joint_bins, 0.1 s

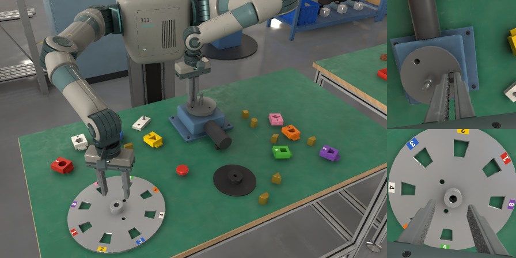R joints 99 25 -116 51 -69 78 -132, 791 -292 905, -1 0 -100, -42 -91 0, 58. L joints 115 22 -111 129 -78 68 -71, 429 60 953, 0 0 -100, 17 -99 0, 9. Torso joints 659. Base. Camera 1550 -297 1717, -75 25 -61, 29 96 2

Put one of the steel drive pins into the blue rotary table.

128 128 128 128 128 128 128 116 127 128 128 128 127 128 128 0 128 128 128 128
